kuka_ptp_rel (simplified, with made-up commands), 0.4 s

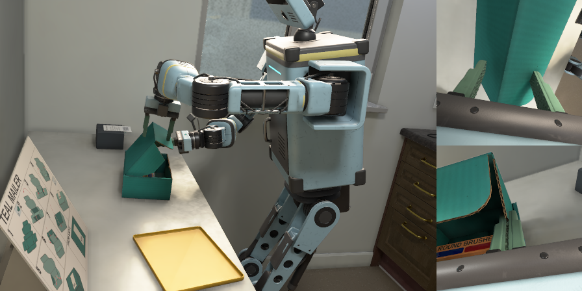R joints 32 35 -63 116 -45 -63 83, 476 -136 120, 98 6 -18, 6 -100 -1, 1. L joints 97 12 -88 88 79 -89 -12, 481 6 197, 10 0 -100, -99 -6 -10, 68. Torso joints 495. Base. Camera 479 1392 636, -14 -94 -31, -99 10 13

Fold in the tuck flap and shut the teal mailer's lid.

R: PTP_REL {A1 -0.10, A2 0.82, A3 -0.05, A4 -0.43, A5 -0.91, A6 1.24, A7 0.54}
R: GRIP(0.0)
L: PTP_REL {A1 -0.20, A2 -0.36, A3 0.63, A4 -1.41, A5 1.86, A6 -0.86, A7 -1.16}
